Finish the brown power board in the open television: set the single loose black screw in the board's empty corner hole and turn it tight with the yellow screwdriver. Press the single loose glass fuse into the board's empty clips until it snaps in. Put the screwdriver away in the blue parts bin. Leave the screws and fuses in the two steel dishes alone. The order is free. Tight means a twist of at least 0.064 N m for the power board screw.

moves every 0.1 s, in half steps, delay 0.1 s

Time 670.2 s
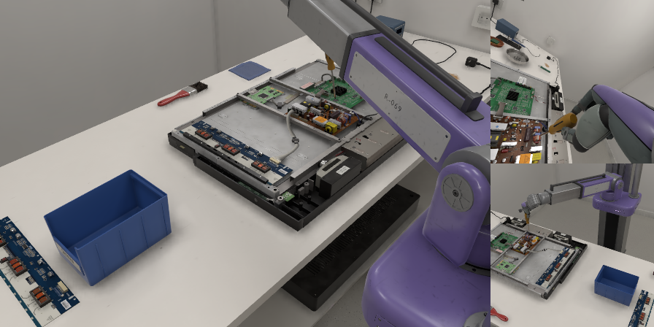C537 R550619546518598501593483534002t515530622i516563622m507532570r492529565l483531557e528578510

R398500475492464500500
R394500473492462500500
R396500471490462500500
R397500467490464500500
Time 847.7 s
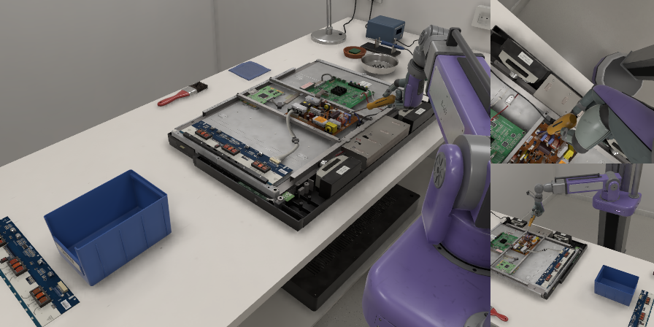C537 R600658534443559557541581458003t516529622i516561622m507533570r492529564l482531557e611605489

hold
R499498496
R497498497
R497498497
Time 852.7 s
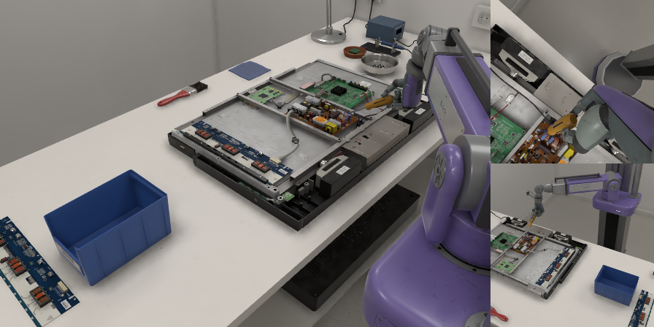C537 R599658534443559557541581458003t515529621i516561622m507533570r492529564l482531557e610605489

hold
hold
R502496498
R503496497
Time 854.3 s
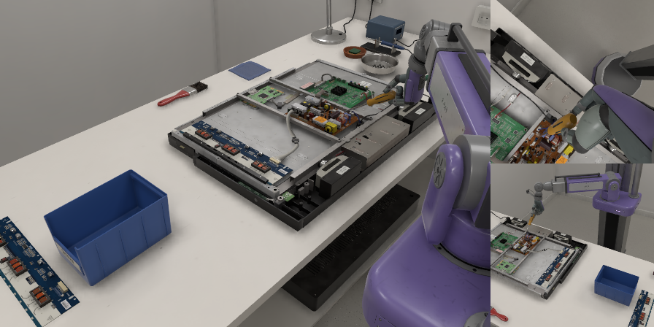C537 R600654534443559557541581458003t515529621i516561622m507533570r492529564l482531557e610602490

R493500504
R495502503
R497502503
R498502502
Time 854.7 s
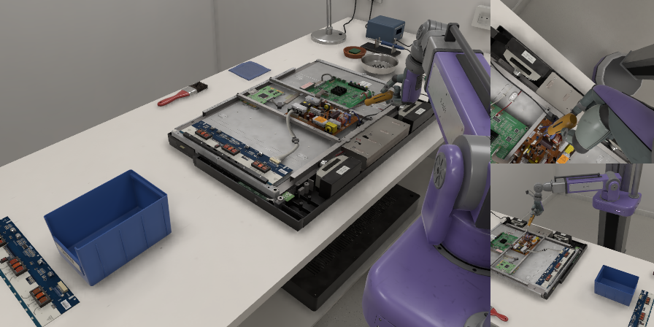C537 R599655535443559557541581458003t515529621i516561622m507533570r492529564l482531557e609603491

R498500500
hold
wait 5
R500500500
R498502500
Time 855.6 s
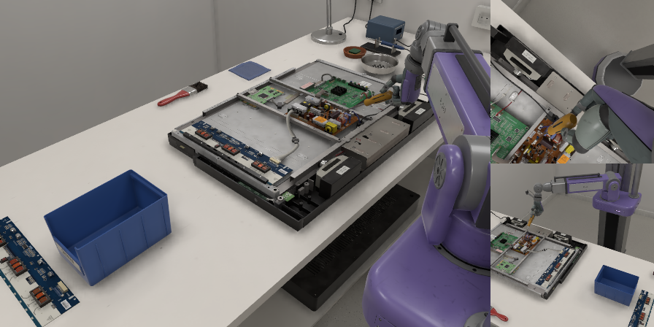C537 R598655536443559557541581458003t515529621i516561622m507533570r492529564l482531557e609603491

R498502498
R498502498
R498502498
R498504500
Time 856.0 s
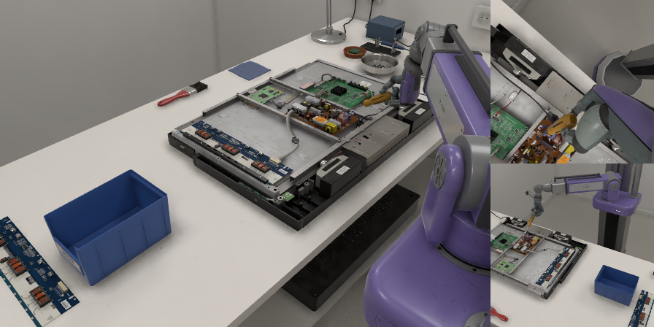C537 R598656535443559557541581458003t515529621i516561622m507533570r492529564l482531557e609604491

hold
R500502498
R501502496
hold
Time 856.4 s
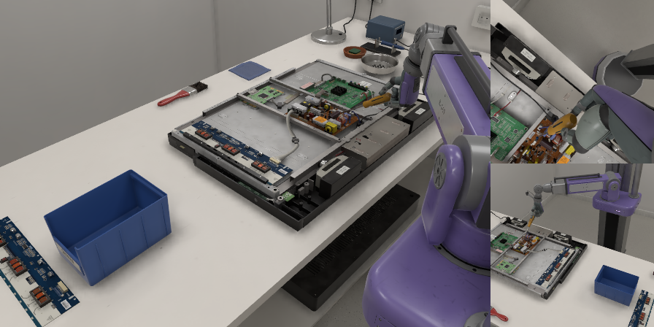C537 R598657535443559557541581458003t515529621i516561622m507533570r492529564l482531557e608605491

R502500498
R502498498
hold
hold
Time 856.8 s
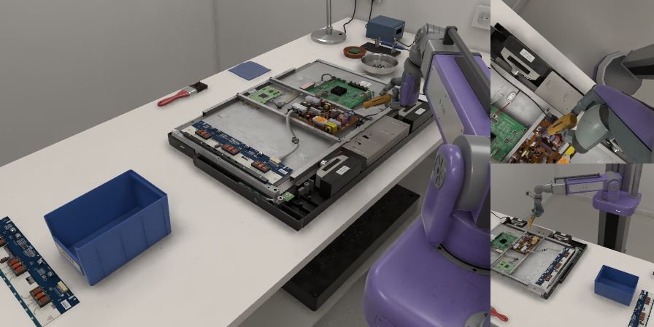C537 R598657535443559557541581458003t515529621i516561622m507533570r492529564l482531557e609605490

hold
hold
Rt503532485
hold
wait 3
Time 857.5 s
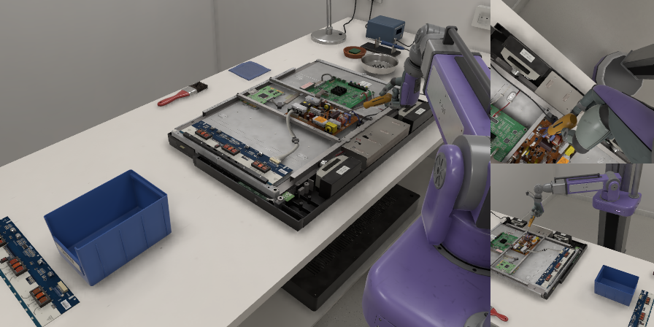C537 R598657535443559557541581458003t515529621i516561622m507533570r492529564l482531557e609605490

R502500498
hold
hold
hold
hold
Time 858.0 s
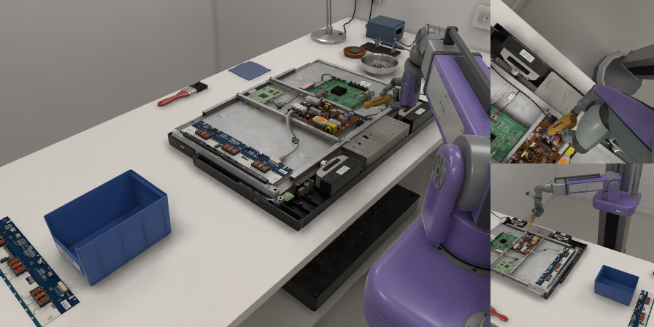C537 R598657535443559557541581458003t515529621i516561622m507533570r492529564l482531557e609605490

hold
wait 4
R502498498
hold
hold
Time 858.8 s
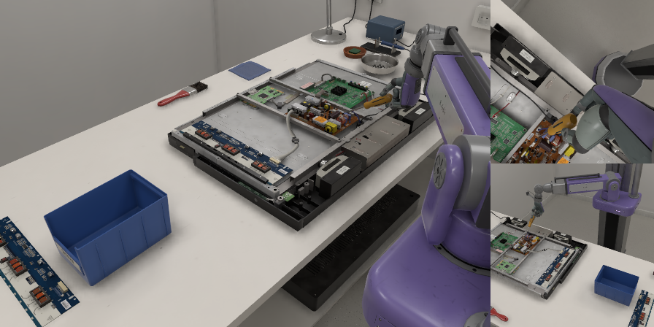C537 R599657535443559557541581458003t515529621i516561622m507533570r492529564l482531557e609605490

hold
R502498498
hold
hold
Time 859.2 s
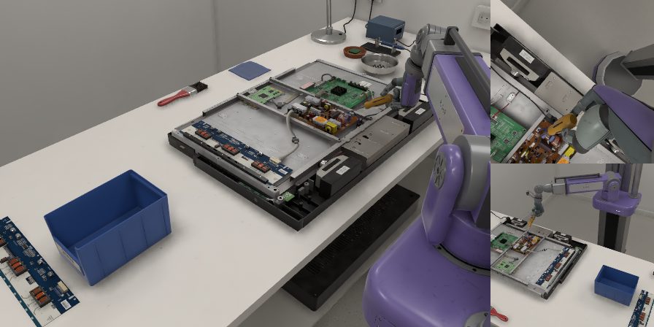C537 R599657534443559557541581458003t515529621i516561622m507533570r492529564l482531557e609605490

hold
hold
hold
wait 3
R500494500
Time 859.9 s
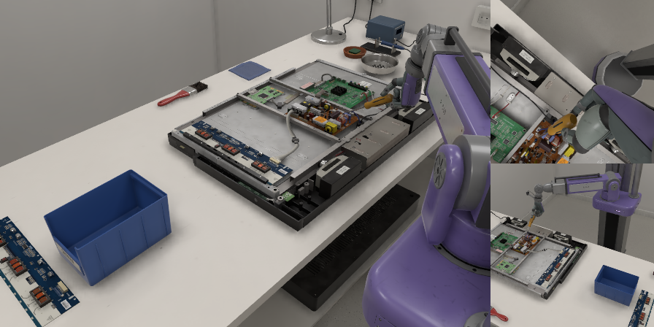C537 R599657534443559557541581458003t515529621i516561622m507533570r492529564l482531557e609605490

R500490502
R500486502
R502484502
R501484504497500497500
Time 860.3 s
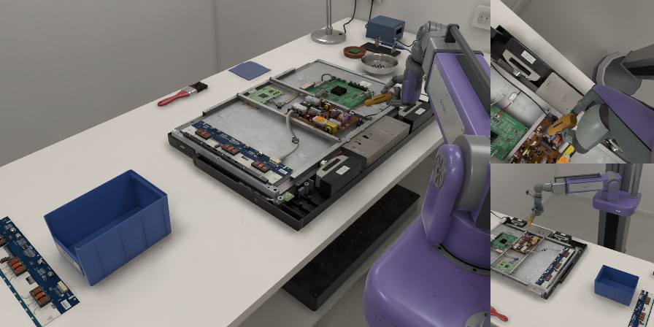C537 R599654535443559557542581458003t515529621i516561622m507533570r492529564l482531557e609603490

R497482507492500493500
R496482509492502491500
R496482511492502490500
R494484511492500490500
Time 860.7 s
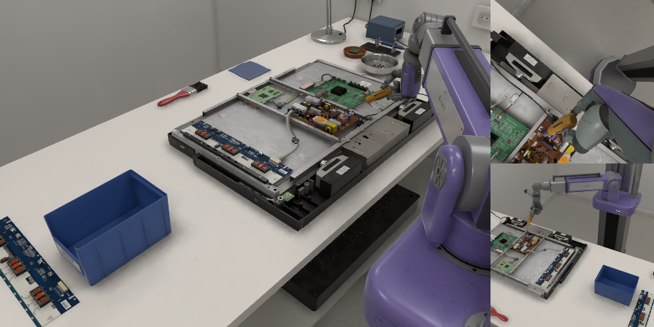C537 R599651537447565554546576453003t515529621i516561622m507533570r492529564l482531557e607599495

R494484511492500491500
R494484509492500491500
R494484509492500491500
R496486509492500493500
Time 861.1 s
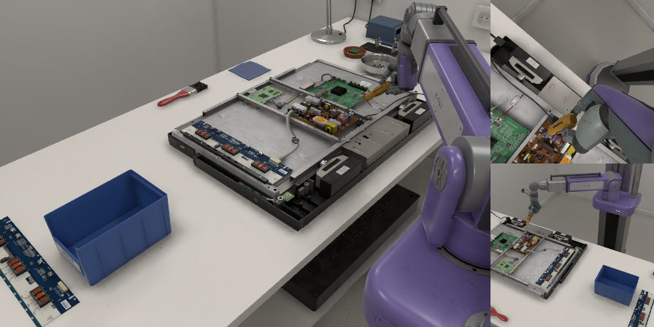C537 R598649539452572550551569449003t515529621i516561622m507533570r492529564l482531557e603595501

R497490507495500495500
R499498504
R498502500
R500502500500500500500
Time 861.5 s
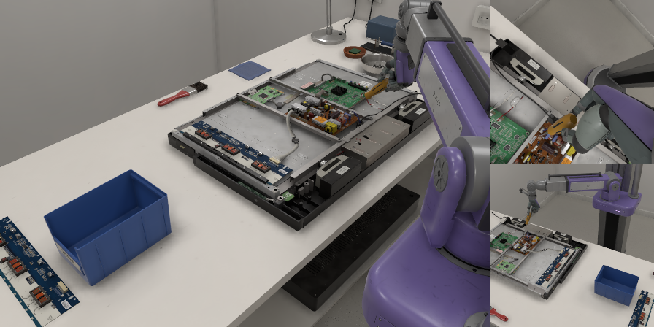C537 R597648540454574548552567447003t515529621i516561622m507533570r492529564l482531557e601594503

hold
hold
R500498498
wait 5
R500500498
R502502498
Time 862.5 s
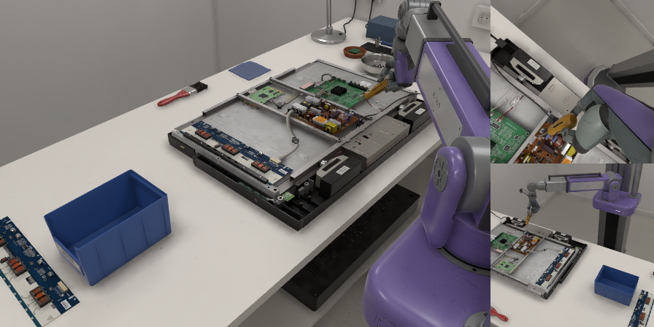C537 R597648540454574548552567447003t515529621i516561622m507533570r492529564l482531557e601594503

hold
R502500498
hold
R500500498
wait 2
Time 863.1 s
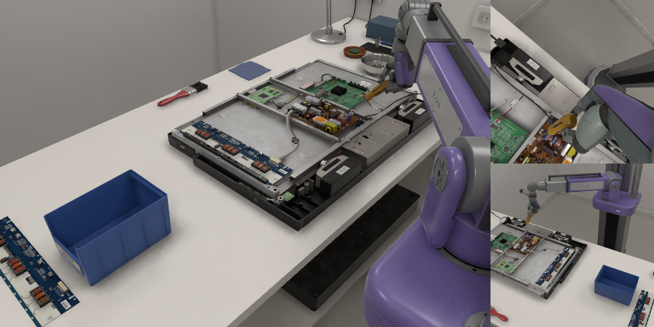C537 R598649540454574548552567447003t515529621i516561622m507533570r492529564l482531557e602595503

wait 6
R500500498
hold
hold
hold
R500500498
hold
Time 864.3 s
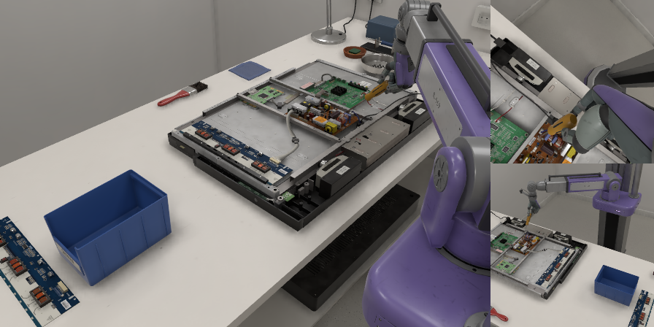C537 R597649540454574548552567447003t515529621i516561622m507533570r492529564l482531557e601595503

hold
hold
hold
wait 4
R500500500
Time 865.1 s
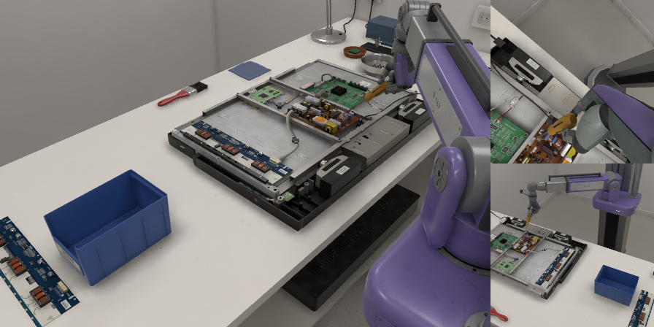C537 R597650540454574548552567447003t515529621i516561622m507533570r492529564l482531557e601595503

Rt505532485
hold
hold
hold
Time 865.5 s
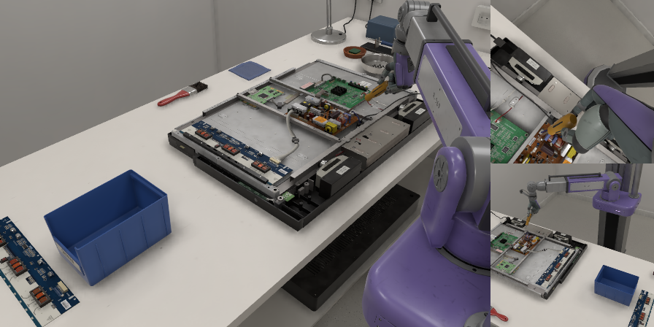C537 R597650540454574548552567447003t516529621i516561622m507533570r492529564l482531557e601595503

hold
hold
hold
hold
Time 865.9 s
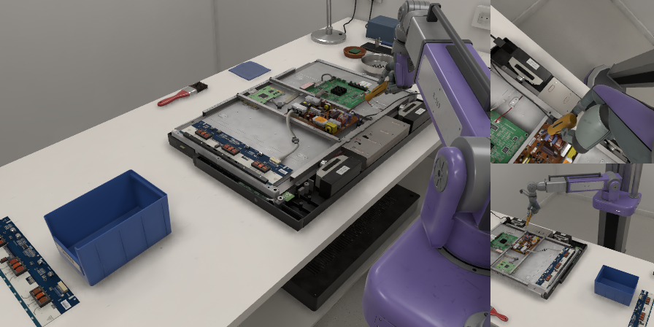C537 R597650540454574548552567447003t516529621i516561622m507533570r492529564l482531557e601595503

hold
R500498498
hold
R497498497
hold
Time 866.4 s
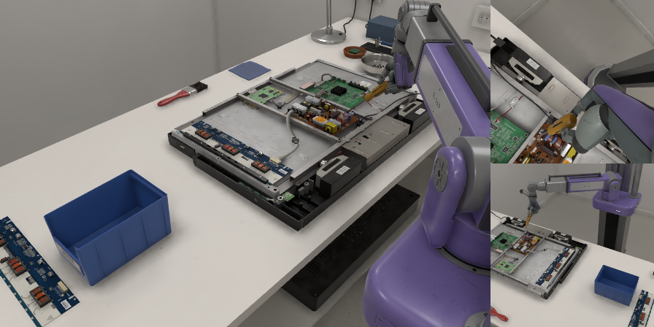C537 R597650540454574548552567447003t516529621i516561622m507533570r492529564l482531557e601595503

hold
R500498498
hold
hold
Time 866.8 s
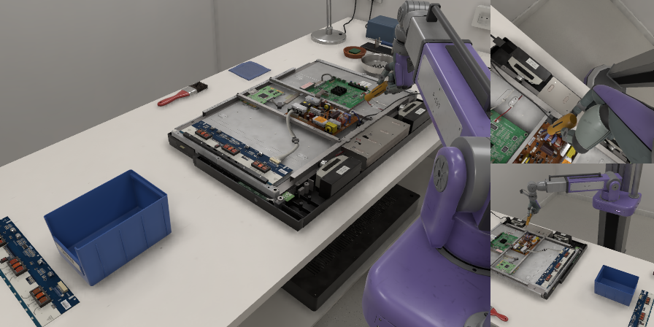C537 R597650540454574548552567447003t516529621i516561622m507533570r492529564l482531557e601595502

hold
hold
Rt503532486
hold
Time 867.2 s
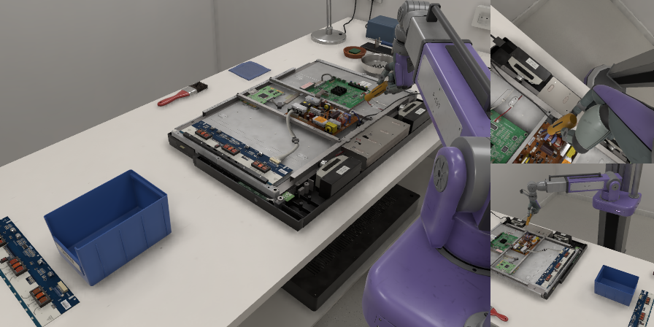C537 R597650540454574548552567447003t516529621i516561622m507533570r492529564l482531557e601595503

hold
hold
Ri506467485
hold
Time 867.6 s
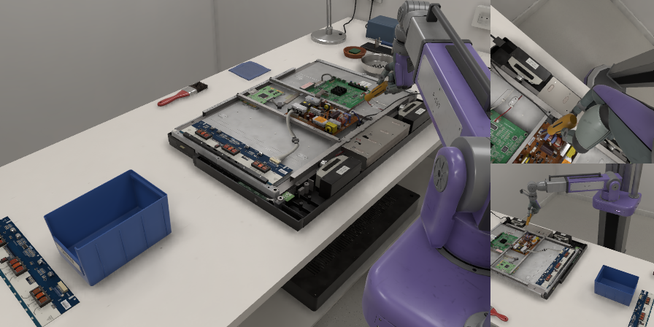C537 R597650540454574548552567447003t515529622i516561622m507533570r492529564l482531557e601595502

hold
R498498498
R497498497
hold
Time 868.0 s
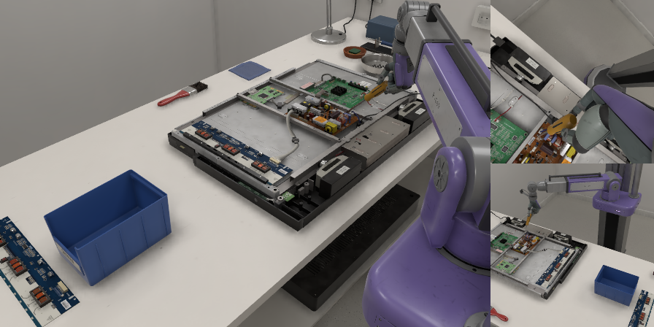C537 R597650539454574548552567447003t515528622i517561622m507533570r492529564l482531557e601595502

hold
R498498498t504533485i505468486
R497498497
R497498497
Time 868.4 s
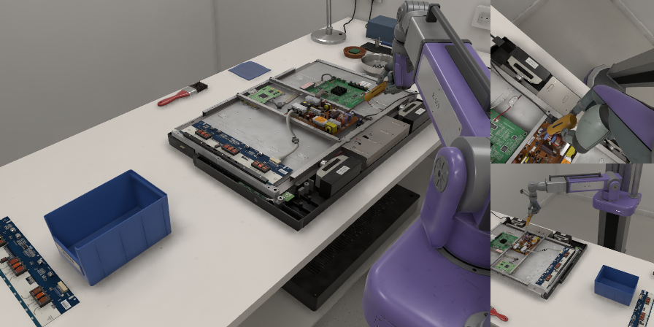C537 R596650539454574548552567447003t515529622i517561622m507533570r492529564l482531557e601595502

hold
hold
hold
hold
hold
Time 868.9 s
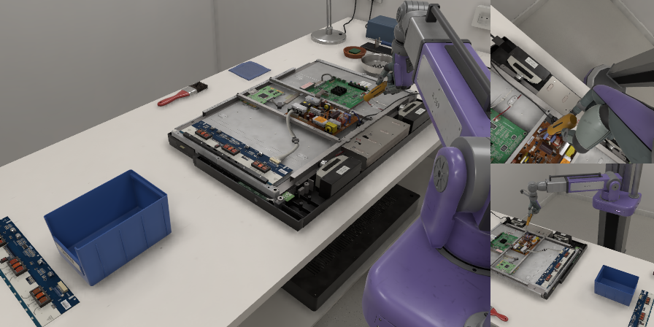C537 R596650539454574548552567447003t515529622i517561622m507533570r492529564l482531557e600595502

hold
hold
Rt506532485
hold
R500500498
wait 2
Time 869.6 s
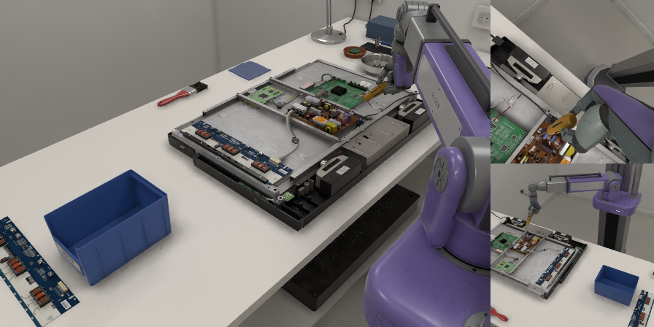C537 R596650539454574548552567447003t516529622i517561622m507533570r492529564l482531557e600595502

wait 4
R500500500
hold
hold
hold
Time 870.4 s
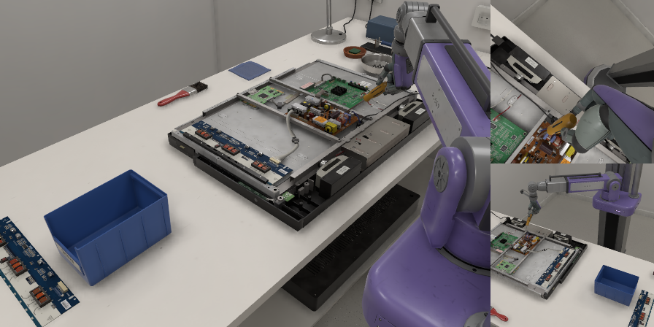C537 R596650539453574548552567447003t516529622i517561622m507533570r492529564l482531557e600596502

hold
hold
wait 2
R500498498
hold
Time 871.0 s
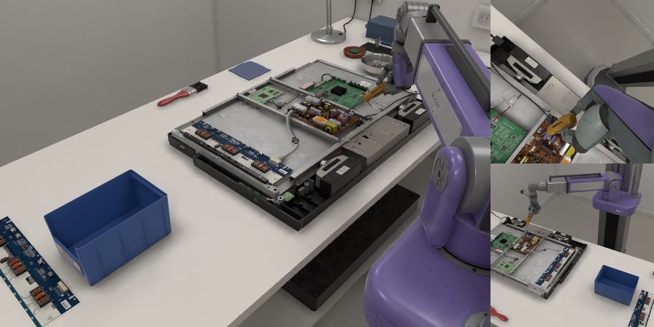C537 R596650539453574548552567447003t516529622i517561622m507533570r492529564l482531557e600596502

R499498496
hold
hold
R502500498
hold
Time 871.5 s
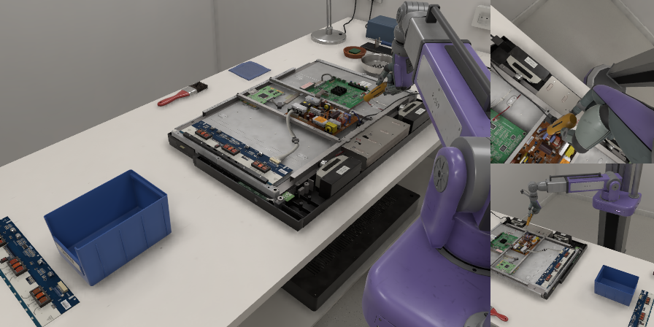C537 R596650539453574548552567447003t516529622i517561622m507533570r492529564l482531557e600596501

hold
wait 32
Rt503532485
hold
hold
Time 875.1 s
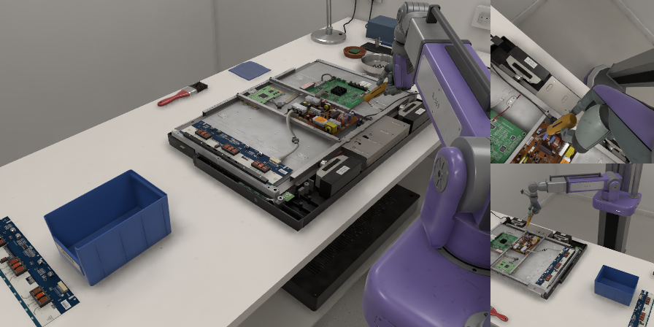C537 R596650538453574548552567447003t516529622i517561622m507533570r492529564l482531557e601596501

R500498500
R500496500
hold
hold
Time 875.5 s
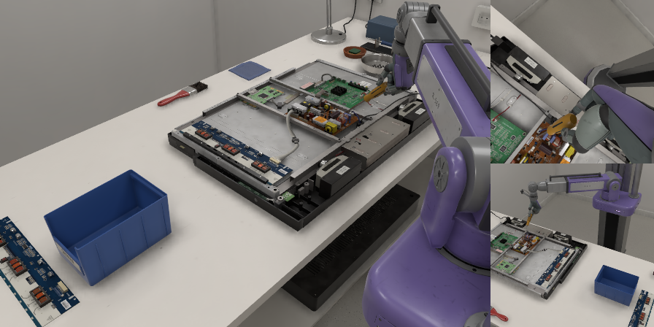C537 R596650539453574548552567447003t515529622i517561622m507533570r492529564l482531557e601595501

hold
R498496498
hold
hold
hold
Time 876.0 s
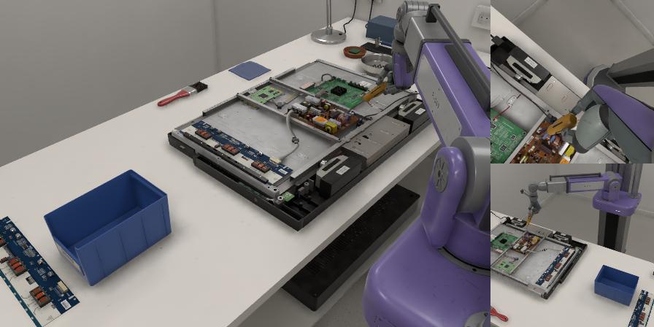C537 R596649539454574548552567447003t515529622i517561622m507533570r492529564l482531557e600595501

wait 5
R500498500
R500498502
R499498504
hold
hold
hold
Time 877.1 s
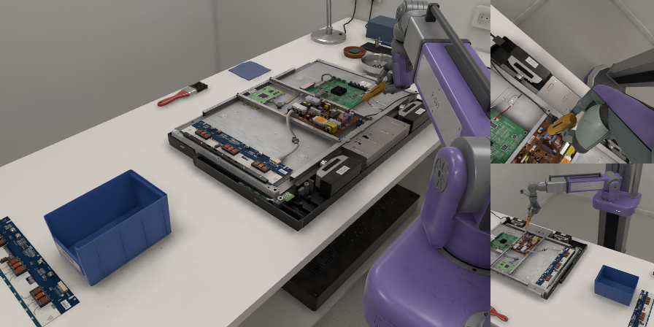C537 R596649539454574548552567447003t515529622i517561622m507533570r492529564l482531557e600595502

hold
Rt505532485
hold
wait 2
R500500498
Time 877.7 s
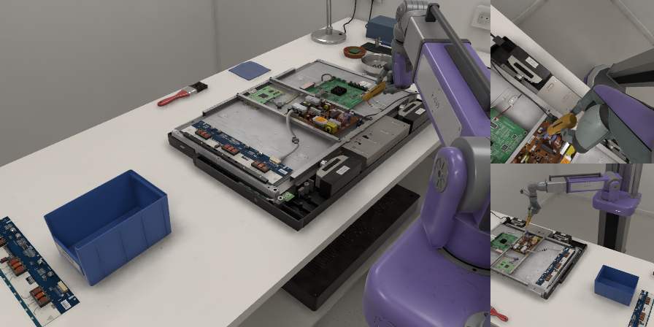C537 R596649539454574548552567447003t516529622i517561622m507533570r492529564l482531557e600595502

hold
hold
hold
hold
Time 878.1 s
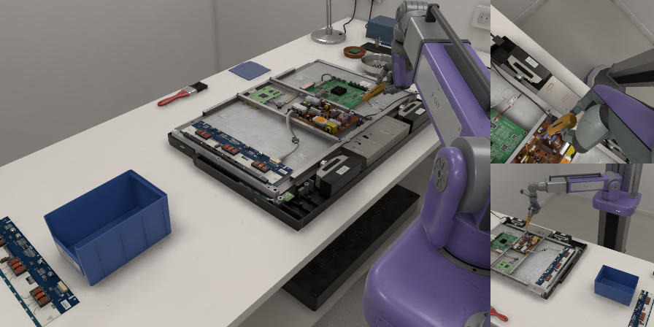C537 R596650539454574548552567447003t516529622i517561622m507533570r492529564l482531557e600595502

R502500498
hold
hold
hold
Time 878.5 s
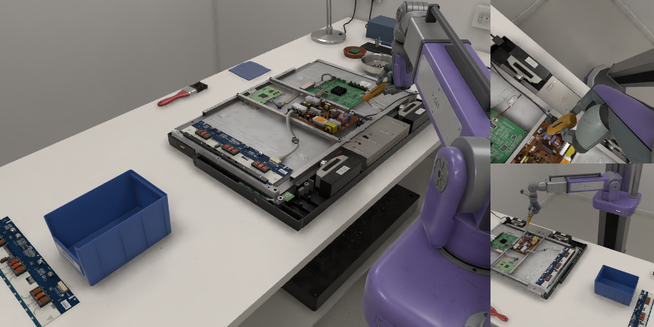C537 R596650539453574548552567447003t516529622i517561622m507533570r492529564l482531557e600595502

R502498498
hold
hold
hold
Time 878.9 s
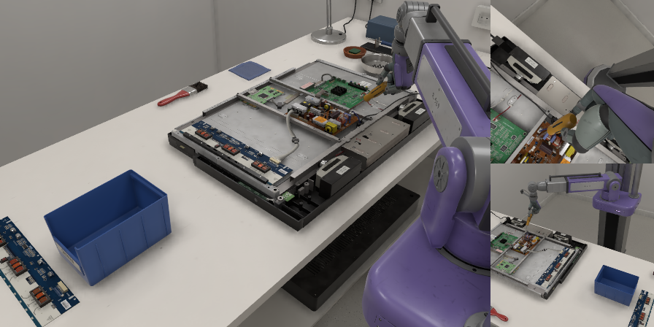C537 R596650539454574548552567447003t516529622i517561622m507533570r492529564l482531557e601595502

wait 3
R498496500
R498494500
R496494499
R495496497
R493498497
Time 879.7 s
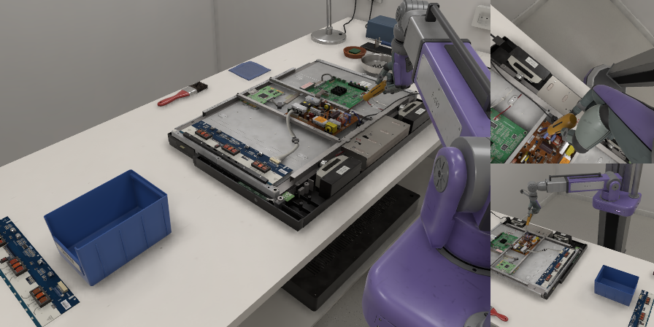C537 R595649539454574548552567447003t516529622i517561622m507533570r492529564l482531557e600595502

R491500498
R493502497
R497502497
hold
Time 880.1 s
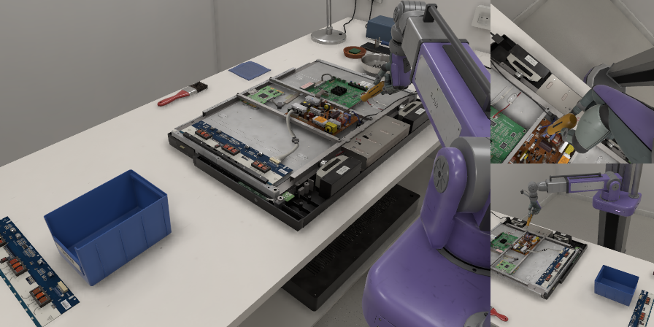C537 R594650539454574548553567447003t516529622i517561622m507533570r492529564l482531557e599595502

R500500500
R500500500
hold
hold
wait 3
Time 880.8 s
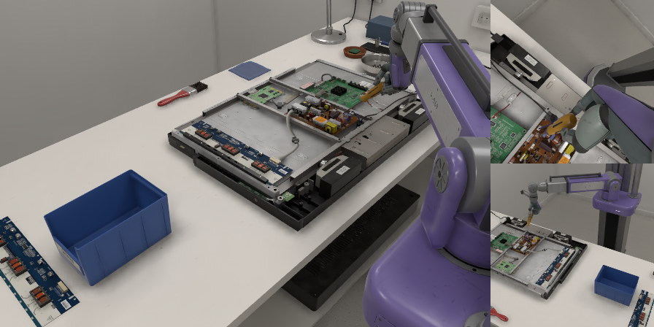C537 R594650539454574548552567447003t516529622i517561622m507533570r492529564l482531557e599595502

hold
R502498498
hold
hold
R500498498
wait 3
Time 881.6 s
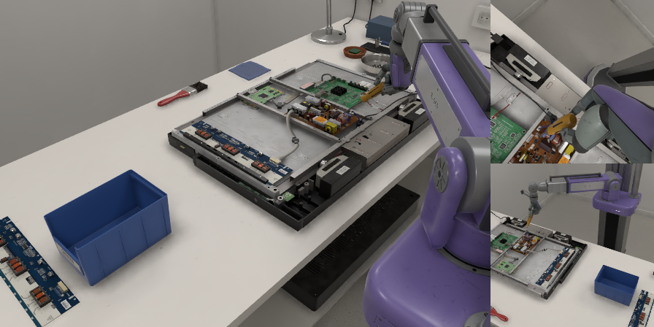C537 R594650538454574548552567447003t516529622i517561622m507533570r492529564l482531557e599595501

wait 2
R500496500
R500494500
R502492502
R507492503
R509494504
